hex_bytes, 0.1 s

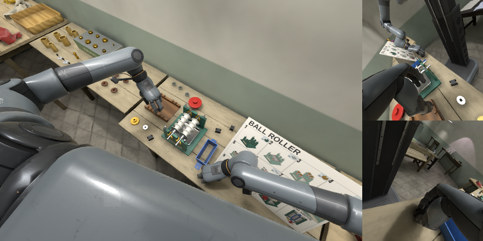R 124 724 107, 1 100 0, -100 1 -7, 14, tips 16 31 123, 25 61 125, 6 62 124, -13 40 63. L -137 577 408, -1 100 0, -74 -1 68, 49, tips 17 -14 123, 26 -79 125, 6 -79 124, -13 -40 67. Base. Head 22 60. Camera 1547, 0 87 50, 100 0 0

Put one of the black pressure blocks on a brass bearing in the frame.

800800800800800800FFF80580E7FA8008008008008008008008007EF8008008008008008007D5800800800800800800800800800800800800800800800800800
